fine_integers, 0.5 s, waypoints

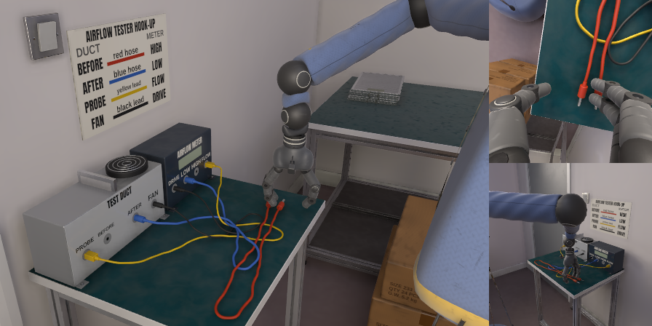R 655 -261 43, 4 -4 -100, 88 48 1, 71, tips 0 -47 175, 15 46 177, -15 47 177. Camera 17 696 685, 59 -69 -42, -76 -65 1
65462,-26108,4267,15799,26560,-256,7078,0,-4695,17548,1517,4616,17737,-1517,4650,17724

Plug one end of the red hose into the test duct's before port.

64781,-26391,2334,16732,25993,-255,7259,0,-4874,17676,1517,4613,17829,-1517,4607,17818
